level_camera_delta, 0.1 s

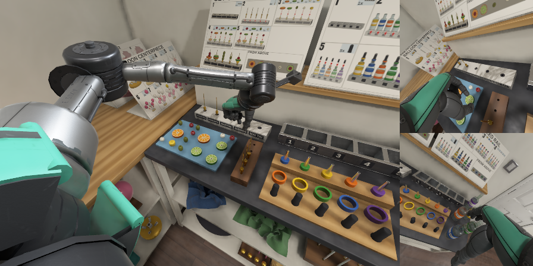R 383 232 88, 0 100 0, 65 0 76, 96, tips 15 -12 123, 21 106 124, 4 106 125, -13 107 122, -28 104 102. L 106 362 446, 7 100 4, 36 1 -93, 9, tips 15 -30 125, 16 -64 125, 6 -43 74, -10 -40 66, -21 -39 60. Base. Head 41 35. Camera 514, -6 66 75, 100 9 0

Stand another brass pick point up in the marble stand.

R500500500 L519498465499500500501t500499500i499500500m500500500r500500499l500500500 B500500500
